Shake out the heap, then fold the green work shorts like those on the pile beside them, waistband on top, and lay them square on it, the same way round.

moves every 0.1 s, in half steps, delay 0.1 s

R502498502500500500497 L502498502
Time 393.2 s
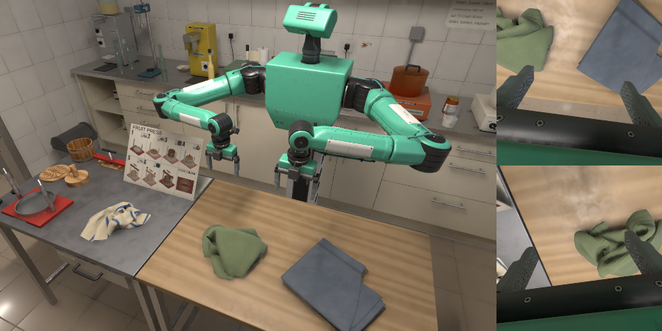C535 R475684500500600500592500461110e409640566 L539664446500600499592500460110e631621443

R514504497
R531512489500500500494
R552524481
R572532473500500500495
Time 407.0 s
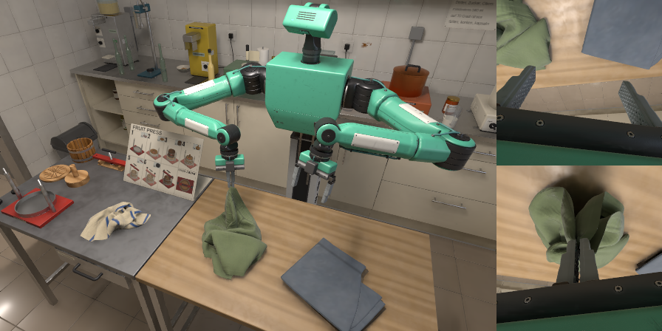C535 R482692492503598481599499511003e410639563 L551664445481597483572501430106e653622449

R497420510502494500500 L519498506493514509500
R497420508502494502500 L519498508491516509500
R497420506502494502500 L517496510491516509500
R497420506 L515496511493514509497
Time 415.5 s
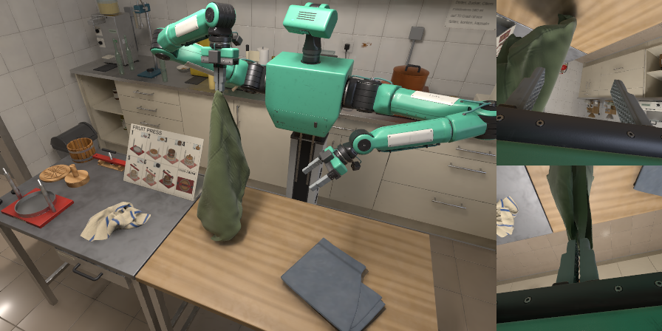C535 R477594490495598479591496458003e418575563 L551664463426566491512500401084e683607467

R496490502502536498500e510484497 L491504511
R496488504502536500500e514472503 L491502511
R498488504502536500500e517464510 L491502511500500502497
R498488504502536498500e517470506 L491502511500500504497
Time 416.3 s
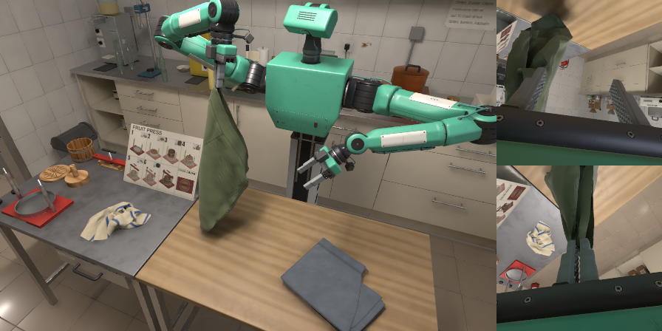C535 R476590490487598487554496416003e424564565 L546665466423563491512499401081e679610464

R498488504502536498500e516478501 L491502511
R498488504502536498500e518474504 L491502511
R498488504502536500500e523466510 L491502513498500502500
R498488504502536500500e521472506 L491502511498500504500
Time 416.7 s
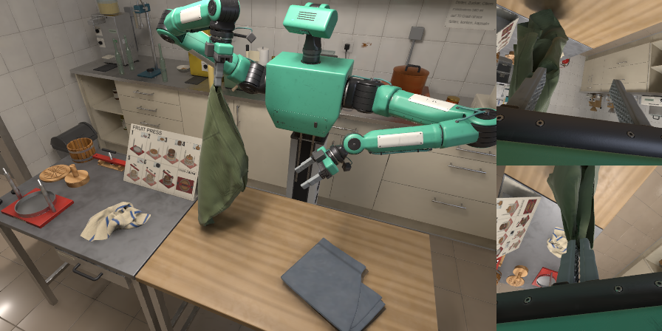C535 R475589490486599491534497406003e427560566 L545666468422562491512500401081e678611462

R500488504500536498500e516480501 L491502511500500504497
R498490502500536498500e514486497 L491502509500500502497
R498490502502536498500 L489502511498500502500
R498490504502534500500 L489502511
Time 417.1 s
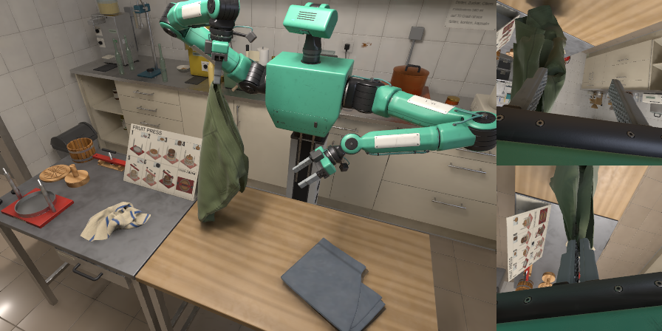C535 R475587490485599496507497400003e431555567 L543667469421560491512500401078e676613461

R498488504502536500500 L491502511500500502500
R500488504502536498500 L491502511500500504500
R500490504502536498500 L491502511
R498490502502536500500e514486497 L491502511498500502500
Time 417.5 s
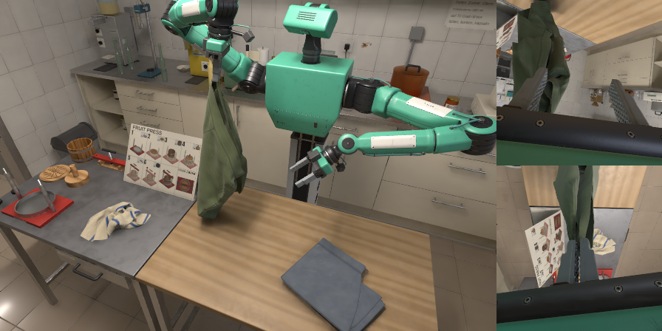C535 R475585490486599501481499402003e433553566 L540668471419559490512500401078e674616460

R498488502502534500500e516484499 L491500511498500502500
R500490504500526500500 L493500511
R502492504500518500500 L497500506500500502500
R500496504500510500500 L498500504
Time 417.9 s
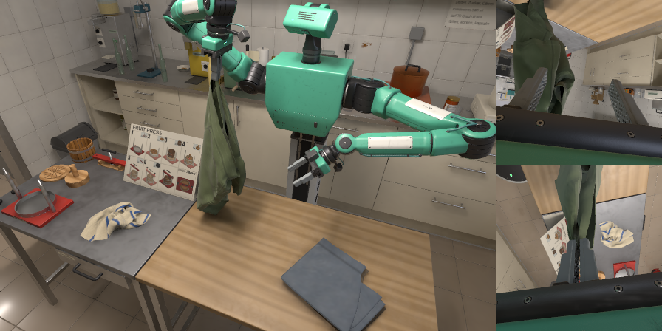C535 R475584490487599505460500408003e436550566 L539668473419558490512499401078e672618458

hold
hold
R500496502500500500500
hold
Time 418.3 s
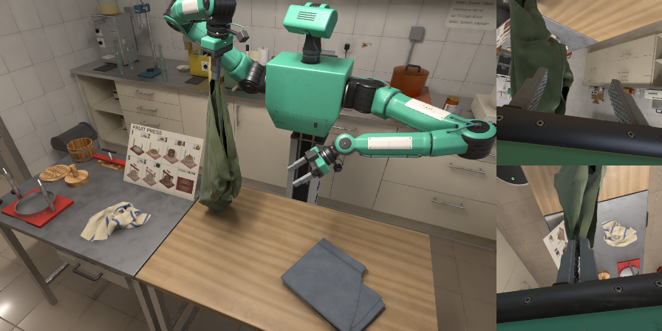C535 R474584490488599506457500410003e436550566 L539668473419557490512500401078e672618458

hold
hold
hold
hold
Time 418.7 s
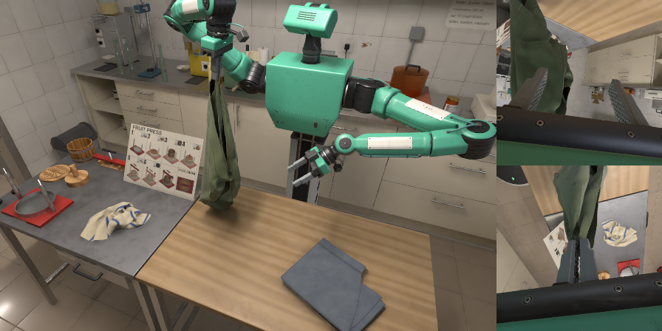C535 R475584490488599506457500410003e436550566 L539668473419557490512500401078e672618458

hold
hold
hold
hold
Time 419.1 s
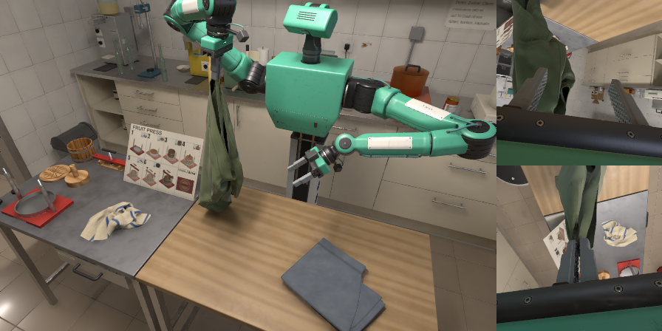C535 R475584490488599506457500410003e436550566 L539668473419557490512500401078e672618458

hold
hold
hold
hold
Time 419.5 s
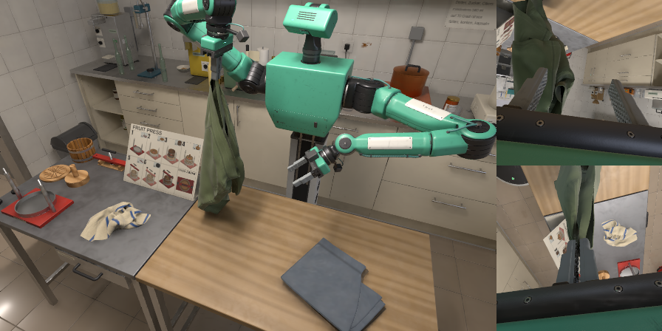C535 R475584490488599506457500410003e436550566 L539668473419557490512500401078e672618458

hold
hold
hold
hold
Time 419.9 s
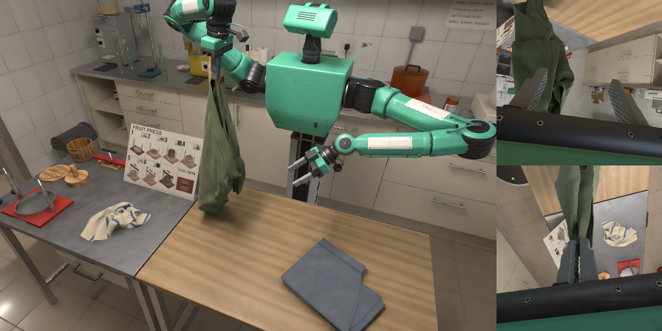C535 R474584490488599506457500410003e436550566 L539668473419557490512500401078e672618458

hold
hold
hold
hold
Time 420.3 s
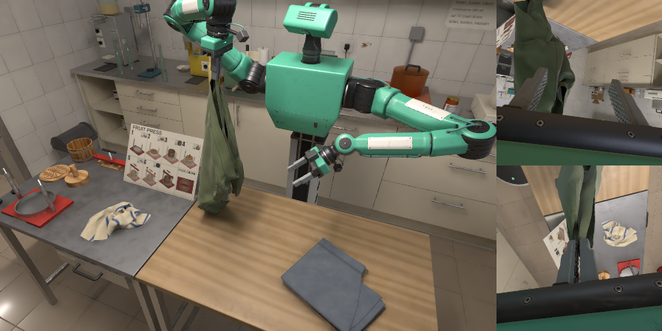C535 R474584490488599506457500410003e436550566 L539668473419557490512500401078e672618458

hold
hold
hold
hold
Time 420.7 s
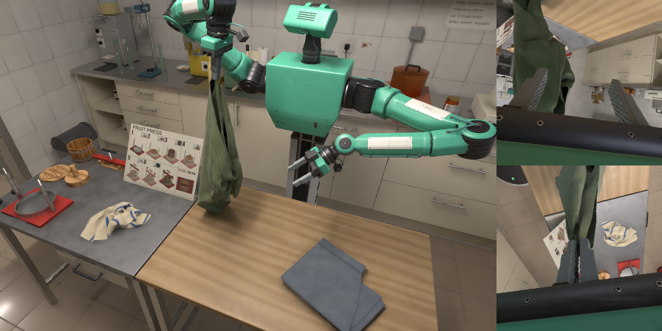C535 R474584490488599506457500410003e436550566 L539668473419557490512500401078e672618458

hold
hold
hold
hold
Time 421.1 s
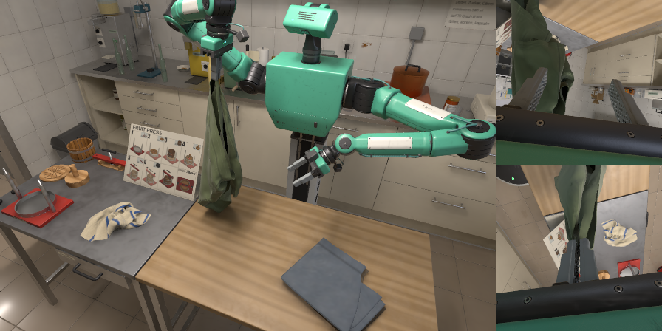C535 R474584490488599506457500410003e436550566 L539668473419557490512500401078e672618458

hold
hold
hold
hold
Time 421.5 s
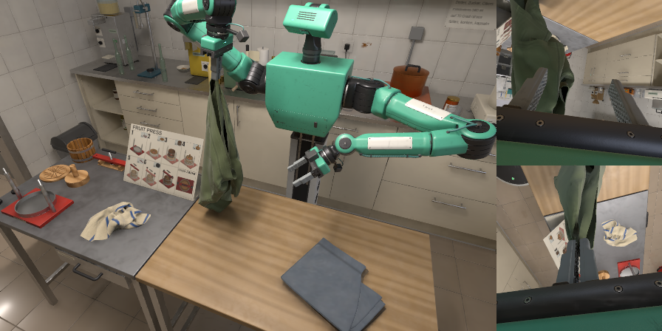C535 R474584490488599506457500410003e436550566 L539668473419557490512500401078e672618458

hold
hold
hold
hold
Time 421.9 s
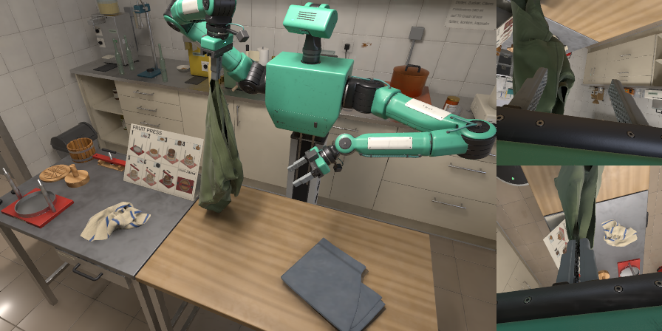C535 R474584490488599506457500410003e436550566 L539668473419557490512500401078e672618458

hold
hold
hold
hold
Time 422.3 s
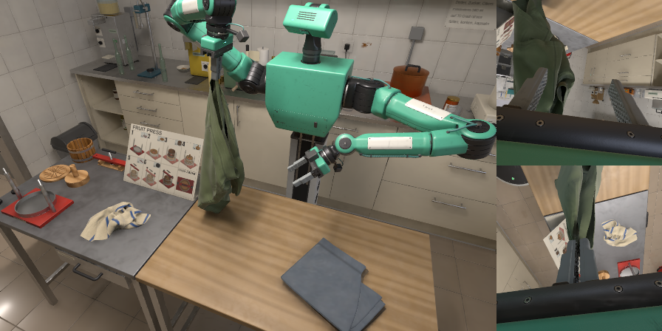C535 R474584490488599506457500410003e436550566 L539668473419557490512500401078e672618458

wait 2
L484496503499502506495
L464496503499504510488
L444494503499504516500
L432494504500506520493
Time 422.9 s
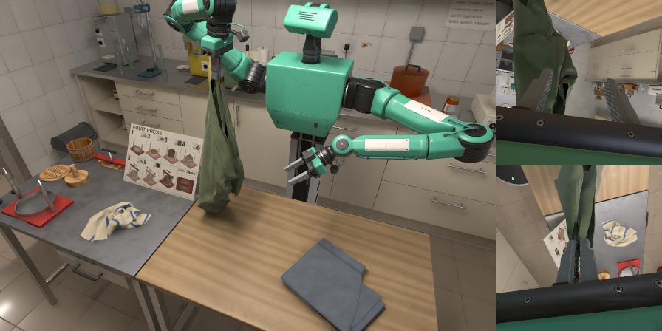C535 R475584490488599506457500410003e436550566 L532668473415551492510500400066e667623456

L428494505498506522500e450570481
L428492505498506522493e451588489
L428492505498506522500e453596494
L430490505498506522493e450600503
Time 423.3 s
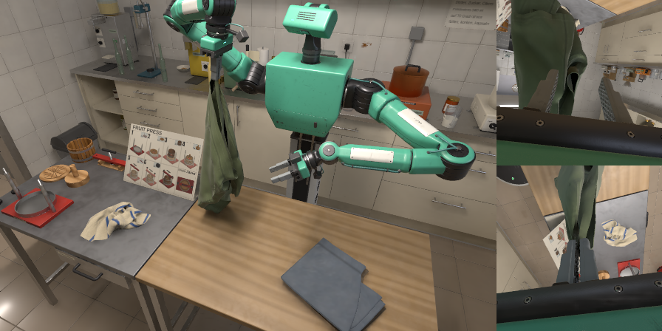C535 R474584490488599506457500410003e436550566 L516666473407538496505500400052e657639453

L430490505498504522500e447600509
L432492502498504522497e447596515
L444494503498504518500e455580516
L462496504499502512500e469558515
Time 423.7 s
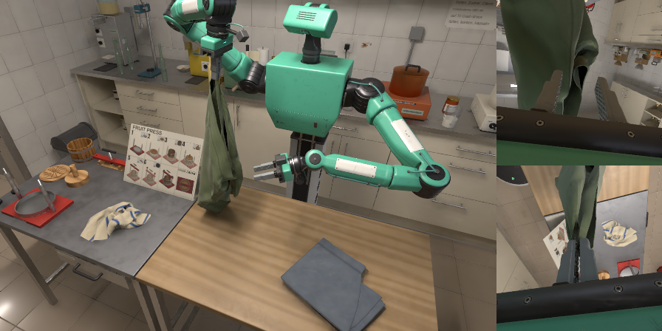C535 R474584490488599506457500410003e436550566 L502665474403524499501500400042e646659455

L482496502e483532510
hold
L502498502500500502500
hold
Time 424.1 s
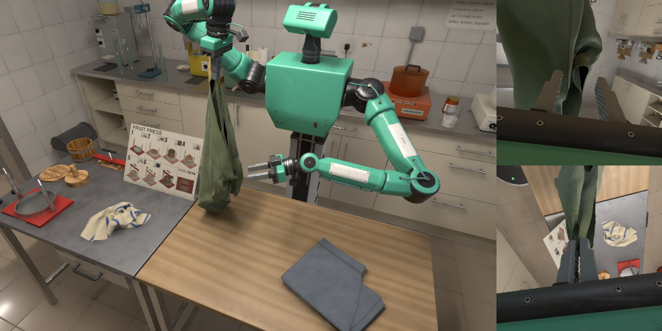C535 R474584490488599506457500410003e436550566 L500665474402521499501500400042e644663456

L502498502
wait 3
L502498502
hold
L502498502
hold
hold
L496498498
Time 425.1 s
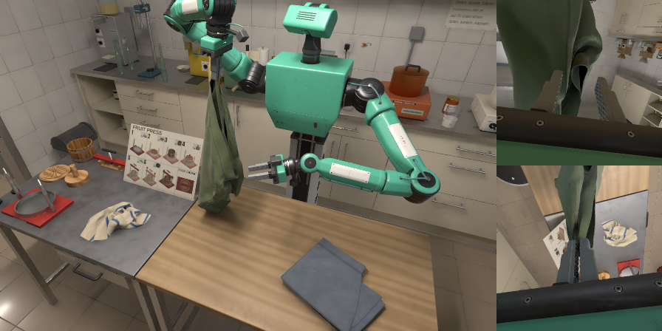C535 R474584490488599506457500410003e436550566 L500665473402521499501500400042e645663457

L487500495
L477500494
L473502494
L471502495
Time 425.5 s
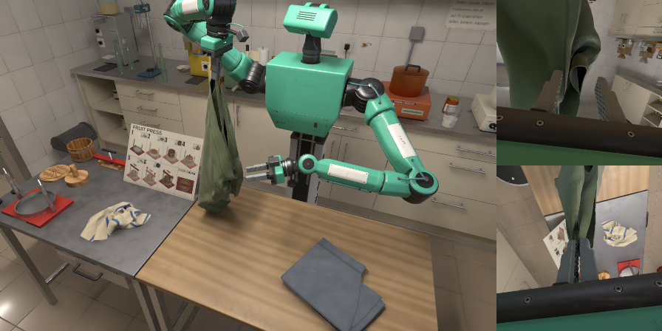C535 R474584490488599506457500410003e436550566 L497665472402520499501500400042e642663456

L470504497
L470504499
L470504501
L470506503
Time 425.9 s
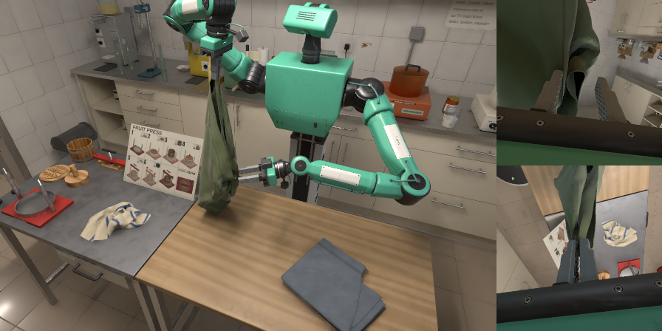C535 R474584490488599506457500410003e436550566 L490666471402520499501500400042e634664455

L470506505
L478506506
L484502505
hold
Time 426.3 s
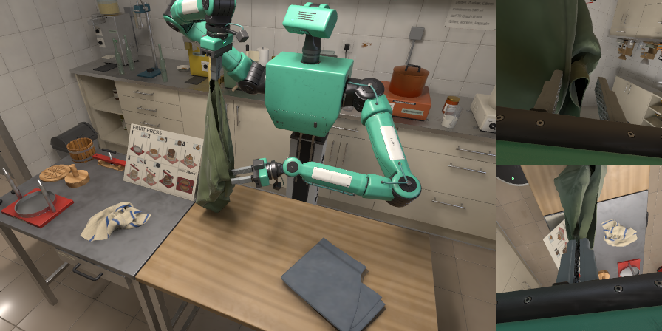C535 R474584490488599506457500410003e436550566 L484668472402521499501500400042e628666455

hold
L502498502
hold
hold
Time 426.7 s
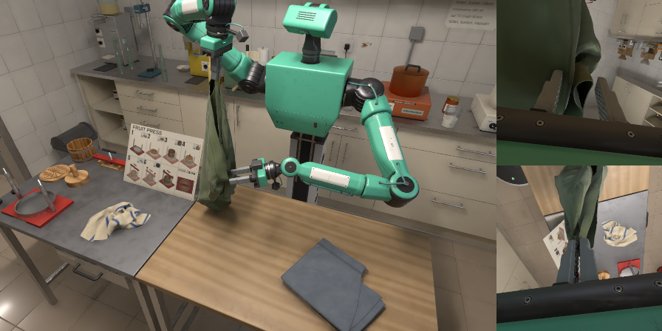C535 R474584490488599506457500410003e436550566 L483668472402521499501500400042e628666455

hold
hold
hold
hold
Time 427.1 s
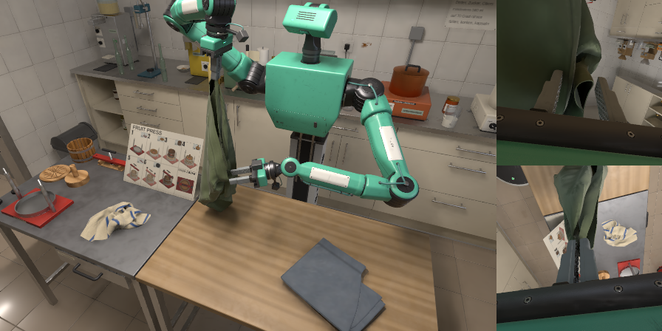C535 R474584490488599506457500410003e436550566 L483668472402521499501500400042e628666455

hold
hold
hold
hold
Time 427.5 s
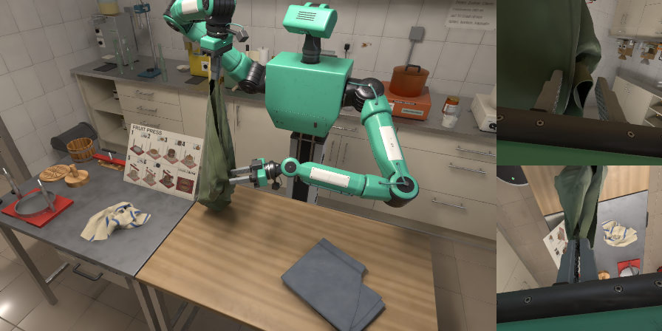C535 R474584490488599506457500410003e436550566 L483668472402521499501500400042e628666455

hold
hold
hold
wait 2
L496500502
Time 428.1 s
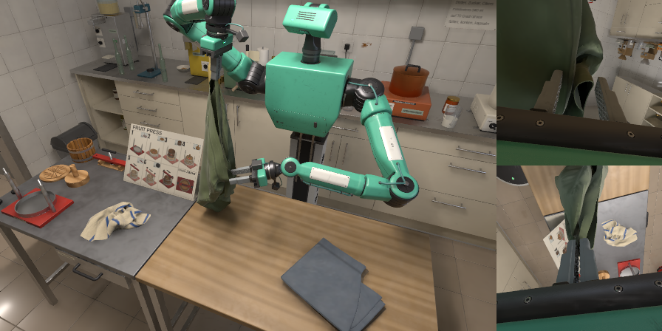C535 R474584490488599506457500410003e436550566 L483668472402521499501500400042e628666455

L488502501500500500505
L480504500
L474504500500500500507
L472504501
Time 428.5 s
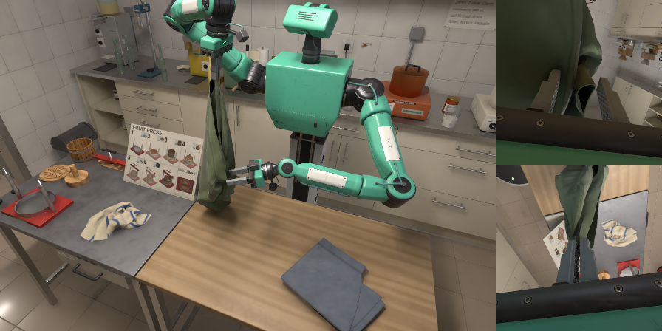C535 R474584490488599506457500410003e436550566 L479669471402521499501500400050e624667455

L474502500
L480502500
L488502501
L496500500
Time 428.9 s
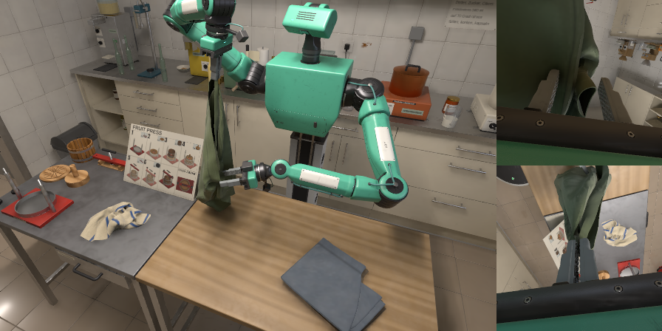C535 R474584490488599506457500410003e436550566 L475670471402521499501500400050e620668455

hold
hold
hold
hold
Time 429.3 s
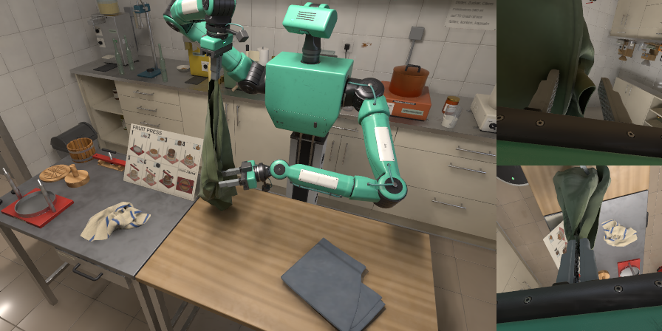C535 R474584490488599506457500410003e436550566 L474670471402521499501500400050e619668455

hold
hold
hold
hold
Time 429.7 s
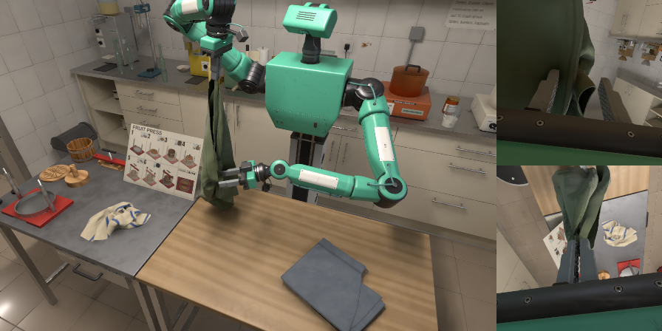C535 R474584490488599506457500410003e436550566 L474670471402521499501500400050e619668455

hold
hold
hold
L512498503
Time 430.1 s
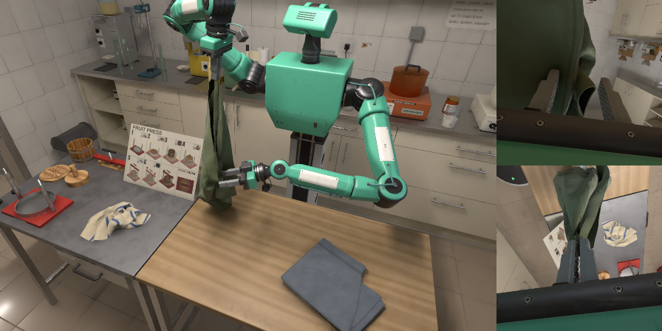C535 R474584490488599506457500410003e436550566 L474670471402521499501500400050e619668455

L526496502500500500497
L538494500
R504496504 L544490502
L546488502
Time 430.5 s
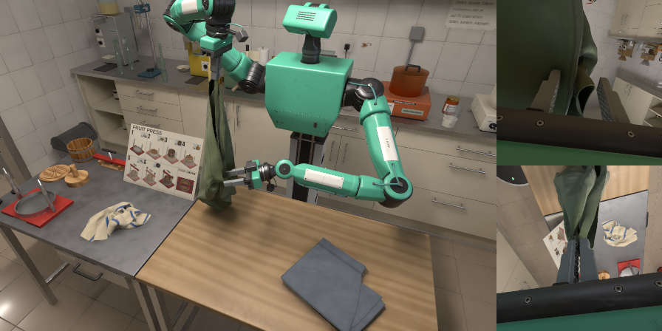C535 R474584490488599506457500410003e436550566 L481669471402521499501500400047e626667455

L542484502498500500500
L538482502
L534482503
L530480503
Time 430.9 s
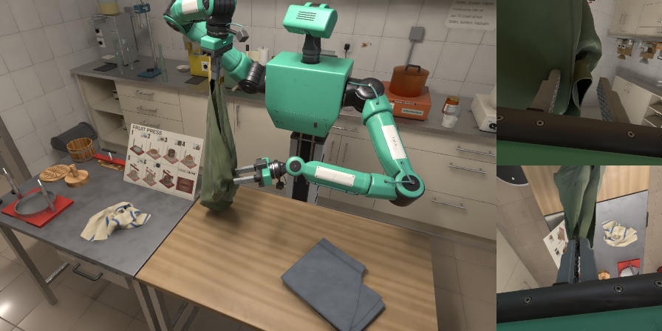C535 R474584490488599506457500410003e436550566 L488666471402521499501499400047e632665455

L528478501500500500496
L526474502
L522468502
L518462502
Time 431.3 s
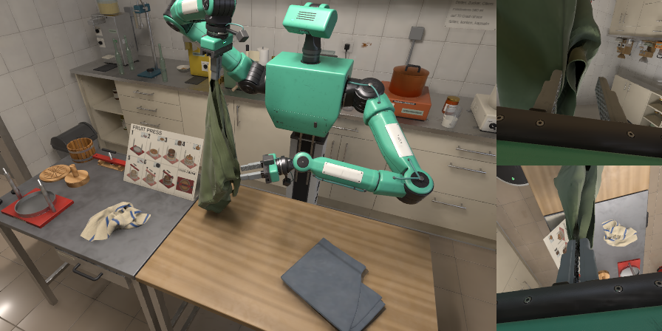C535 R474584490488599506457500410003e436550566 L494661471402521499501499400043e638660454

L516460502500500500496
L512464503
L508474503
L504486502
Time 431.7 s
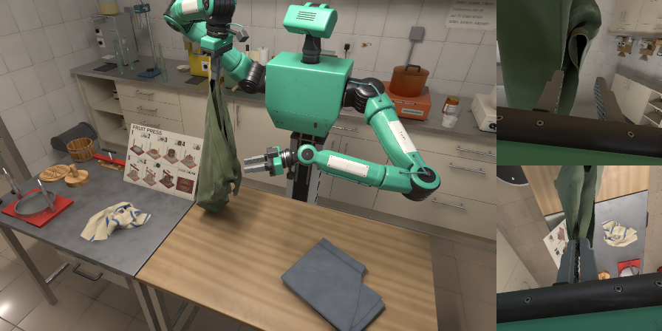C535 R474584490488599506457500410003e436550566 L497654471402521499501499400039e640655452

hold
hold
hold
hold
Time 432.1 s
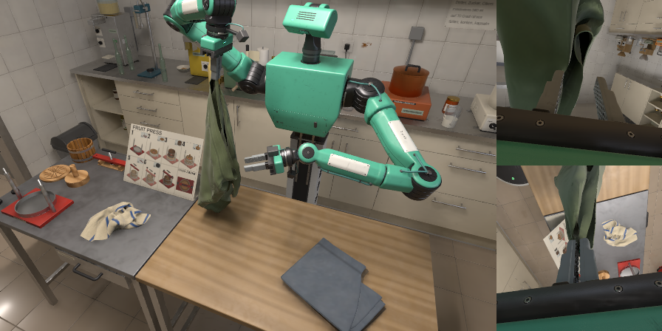C535 R474584490488599506457500410003e436550566 L497653471402521499501500400039e640655452

hold
hold
hold
hold
